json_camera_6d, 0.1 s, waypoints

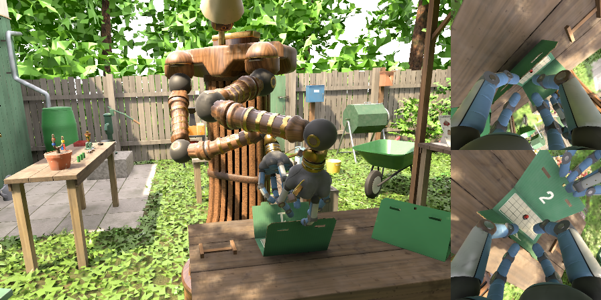R 208 177 1123, 10 92 -39, -99 6 -13, 50, tips 0 -35 179, 35 0 179, 0 35 179, -34 0 179. L 233 190 935, -2 81 59, -99 6 -13, 44, tips 0 32 178, 32 0 180, 0 -31 179, -31 0 179. Base. Camera 552, -3 -98 -21
{"right": {"position": [0.208, 0.177, 1.123], "rotation": [0.096, -0.397, -0.913, -0.990, 0.058, -0.129], "gripper": 0.050, "thumb": [0.000, -0.035, 0.179], "index": [0.035, 0.000, 0.179], "middle": [0.000, 0.035, 0.179], "ring": [-0.034, 0.000, 0.179]}, "left": {"position": [0.233, 0.190, 0.935], "rotation": [0.140, 0.584, -0.799, -0.990, 0.064, -0.127], "gripper": 0.044, "thumb": [0.000, 0.032, 0.178], "index": [0.032, 0.000, 0.180], "middle": [0.000, -0.031, 0.179], "ring": [-0.031, 0.000, 0.179]}, "base": [0.000, 0.000, 0.000]}

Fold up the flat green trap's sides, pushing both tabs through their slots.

{"right": {"position": [0.203, 0.191, 1.161], "rotation": [0.095, -0.395, -0.914, -0.990, 0.055, -0.127], "gripper": 0.050, "thumb": [0.000, -0.035, 0.179], "index": [0.034, 0.000, 0.179], "middle": [0.000, 0.035, 0.179], "ring": [-0.036, 0.000, 0.179]}, "left": {"position": [0.240, 0.224, 0.898], "rotation": [0.140, 0.580, -0.803, -0.990, 0.062, -0.128], "gripper": 0.043, "thumb": [0.000, 0.031, 0.178], "index": [0.032, 0.000, 0.180], "middle": [0.000, -0.031, 0.179], "ring": [-0.031, 0.000, 0.179]}, "base": [0.000, 0.000, 0.000]}
